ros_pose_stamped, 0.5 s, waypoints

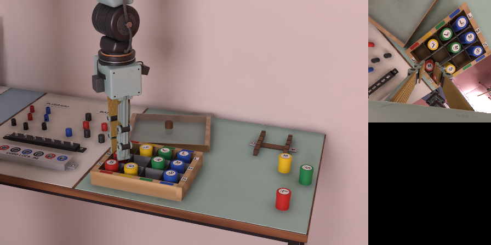R 361 429 66, 0 0 -100, 57 -82 0, 34. Base. Camera 677 -787 740, -11 89 -43, 99 13 2
pose: {position: {x: 0.3614, y: 0.4286, z: 0.0664}, orientation: {x: -0.954, y: -0.301, z: 0.002, w: 0.001}}
gripper: {position: 0.0336}
base: {forward: 0.0000, left: 0.0000, turn_left: 0.000}

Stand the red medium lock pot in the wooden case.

pose: {position: {x: 0.3614, y: 0.4286, z: 0.0654}, orientation: {x: -0.955, y: -0.297, z: 0.002, w: 0.001}}
gripper: {position: 0.0498}
